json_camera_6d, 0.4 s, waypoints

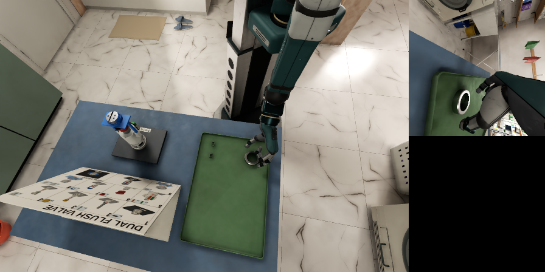R 185 72 704, -51 57 65, 42 82 -39, 46, tips 15 5 125, 15 88 125, 6 43 74. Base. Camera 1582, -7 -40 -91
{"arm": {"position": [0.185, 0.072, 0.704], "rotation": [0.753, -0.071, 0.654, 0.417, 0.821, -0.391], "gripper": 0.046, "thumb": [0.015, 0.005, 0.125], "index": [0.015, 0.088, 0.125], "middle": [0.006, 0.043, 0.074]}, "base": [0.000, 0.000, 0.000]}

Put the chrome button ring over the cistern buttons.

{"arm": {"position": [0.187, 0.083, 0.729], "rotation": [0.755, -0.072, 0.652, 0.417, 0.820, -0.392], "gripper": 0.046, "thumb": [0.015, 0.005, 0.125], "index": [0.015, 0.088, 0.125], "middle": [0.006, 0.043, 0.074]}, "base": [0.000, 0.000, 0.001]}
